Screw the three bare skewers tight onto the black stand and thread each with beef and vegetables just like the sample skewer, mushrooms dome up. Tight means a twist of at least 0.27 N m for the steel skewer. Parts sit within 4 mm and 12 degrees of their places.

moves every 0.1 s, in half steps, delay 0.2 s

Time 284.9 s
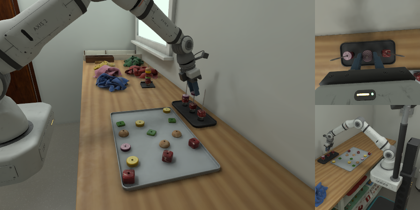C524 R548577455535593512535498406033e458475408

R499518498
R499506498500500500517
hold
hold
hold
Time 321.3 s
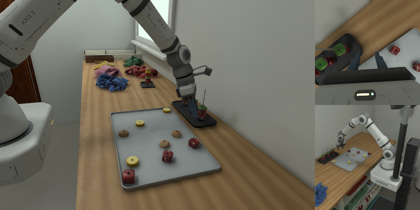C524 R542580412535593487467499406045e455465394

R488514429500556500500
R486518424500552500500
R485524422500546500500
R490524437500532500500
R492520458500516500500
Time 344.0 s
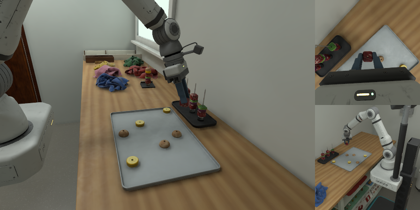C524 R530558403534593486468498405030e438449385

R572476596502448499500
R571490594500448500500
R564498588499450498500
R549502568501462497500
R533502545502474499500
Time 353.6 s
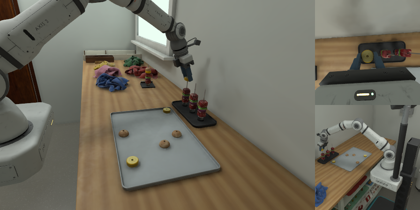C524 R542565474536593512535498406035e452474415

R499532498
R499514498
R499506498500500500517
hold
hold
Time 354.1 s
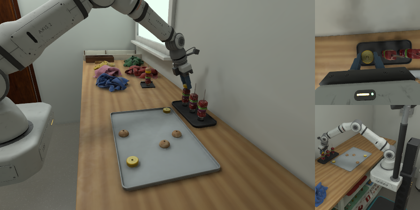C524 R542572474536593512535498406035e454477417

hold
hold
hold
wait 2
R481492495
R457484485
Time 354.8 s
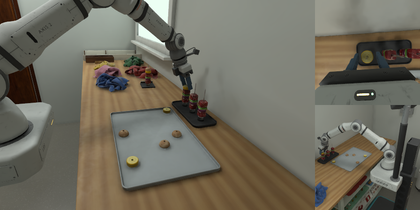C524 R542572474536593512535498406052e454477417

R429472473
R412470458500504500493
R419484434501520502500
R435500410501534502500
R451514395499546503500
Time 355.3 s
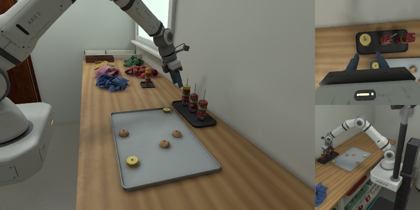C524 R525567465536593510530499405049e442462410

R457520390498550501500
R460522387498552501500
R462522386500552500500
R462520386500552500500
R462520386498552501500
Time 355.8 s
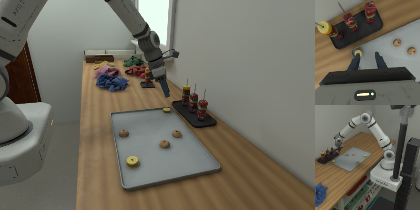C524 R514571440537593496492499400045e437455403

R460520387498550501500
R460522387498550501500
R458522387498552501500
R458522387498552501500
R459520389500552500500
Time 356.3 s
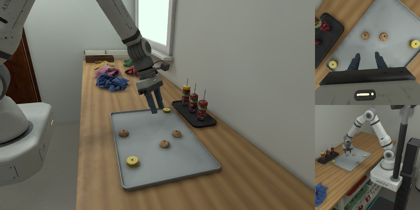C524 R502577407530593478445499417045e434449392

R459520389500550500500
R459520389498550501500
R458522392498548501500
R460526397500542500500
R463530405500534500500
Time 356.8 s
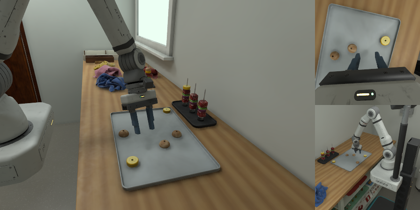C524 R491583379518593467414499449045e436448383

R473528429498520501500
R483522457498508501500
R492512481
hold
hold
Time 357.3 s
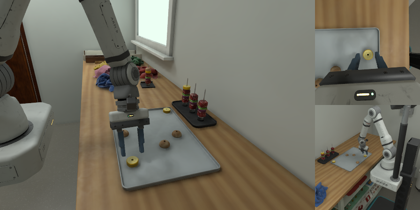C524 R485589363512593465407499464045e440449377

hold
hold
R502518499500502500503
R502534499
R502538499
R500528500
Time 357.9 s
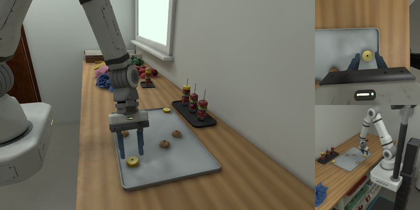C524 R485592363512593464406498465048e444452377

R499516498
R500506500
hold
R498498501500498500486
hold
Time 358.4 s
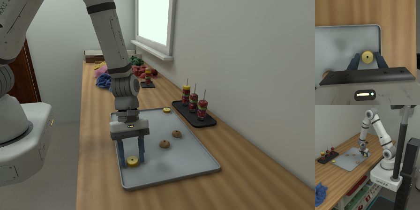C524 R485596363512593464406498465048e447454378

R500500500500500500500
hold
hold
R500500500500500500496
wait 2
R503478503500498500500
R509456511500494500500
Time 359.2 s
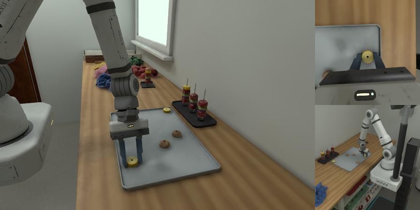C524 R485596363512593464406498465037e447454378

R526442537500482500500
R546442565500468500500
R561446585500458500500
R564452593500454500500
R566454594500454500500
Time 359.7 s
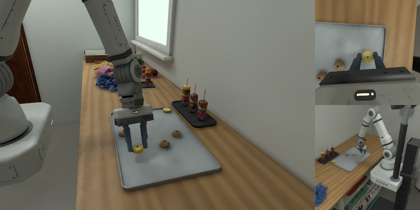C524 R492585372518593466414498450037e438448381

R566456594500454500500
R564456595502454499500
R562456594502454499500
R564456593502454499500
R564456595500454500500
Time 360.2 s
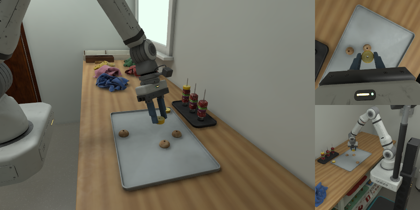C524 R509573397529593476441498419037e435449387

R564456595500454500500
R563456595500454500500
R563458595502452499500
R563460595502452499500
R563468597502452499500
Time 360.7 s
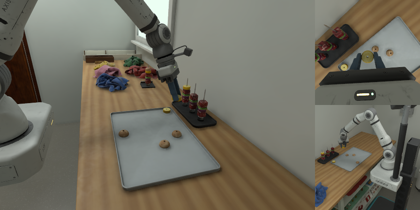C524 R524563419535593488474498403037e438451392

R564476599500452500500
R563488597500452500500
R557496593502456499500
R544502571502466499500
R530502546501476497500
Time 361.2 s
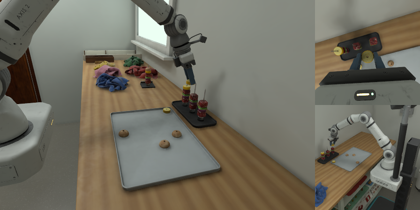C524 R541555444536593504517498402037e447460400

R515502520
R505500507500496500500
hold
R499500498500500500500
R499500498
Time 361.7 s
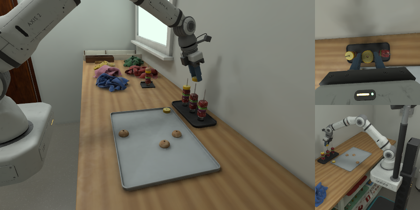C524 R548556455535593512535498406037e452467405

hold
hold
hold
R500510500
R502520499
R502534499
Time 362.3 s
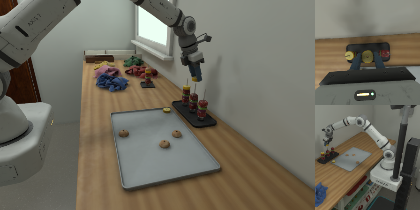C524 R548556455535593512535498406037e453467405

R499542498
R499550498
R500556500
R500548500
R500530500
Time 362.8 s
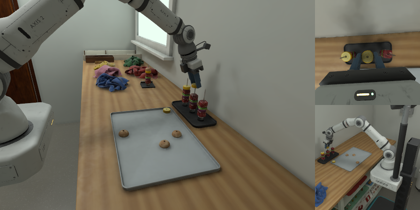C524 R548565455535593512535498406037e455470406

R499512498
R500506500500500500515
hold
hold
hold
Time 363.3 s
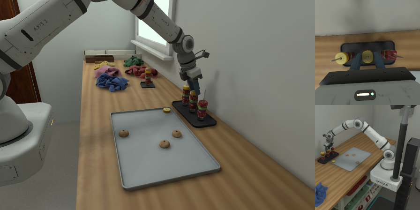C524 R548572455535593512535498406037e457473407

hold
hold
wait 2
R480492493
R457484485500504500504
R432480482499520503500
